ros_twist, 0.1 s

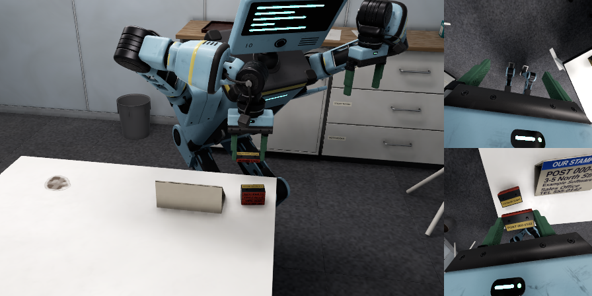R 497 -287 127, 0 0 -100, -55 -83 0, 61. L 503 110 243, 0 0 -100, 0 -100 0, 110. Camera 1267 -873 652, -74 49 -46, 54 84 2

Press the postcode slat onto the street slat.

right_twist: {linear: {x: 0.000, y: 0.027, z: -0.073}, angular: {x: 0.02, y: 0.02, z: 0.09}}
right_gripper: {position: 0.046}
left_twist: {linear: {x: 0.000, y: 0.000, z: 0.000}, angular: {x: 0.00, y: 0.00, z: 0.00}}
left_gripper: {position: 0.110}
